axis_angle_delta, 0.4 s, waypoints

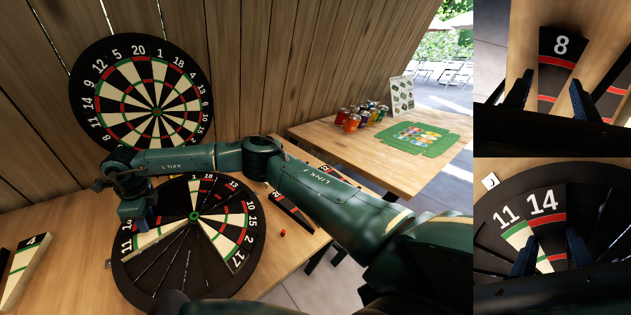R 452 126 854, 1 8 -100, 99 -14 -1, 41. L 416 577 835, 0 0 -100, 21 -98 0, 52. Base. Camera 112 -30 1274, 76 -28 -59, -34 -94 0

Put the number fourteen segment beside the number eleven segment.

right position: 0.0 -0.2 -0.6; rotation: -1.00 0.09 0.00 2.8; gripper: 5.6
left position: 0.0 0.0 -0.5; rotation: 0.34 -0.93 0.12 0.1; gripper: 3.7
base: 0.0 0.0 0.0
